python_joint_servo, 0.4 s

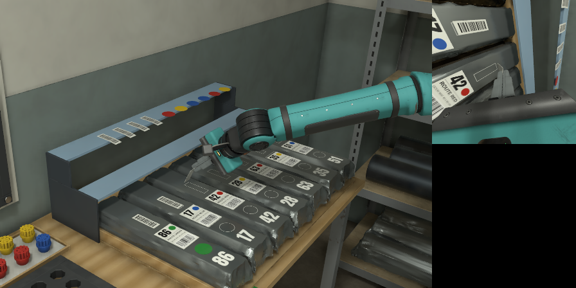R joints -18 11 96 -40 40 149, 883 163 137, 69 -21 -69, 66 -21 72, 0. Camera 509 1312 782, 25 -87 -43, -95 -30 5
arm.servo_j([-0.306, 0.193, 1.669, -0.701, 0.689, 2.595])
arm.gripper.move(0.000)

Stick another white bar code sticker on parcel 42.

arm.servo_j([-0.305, 0.191, 1.681, -0.700, 0.687, 2.597])
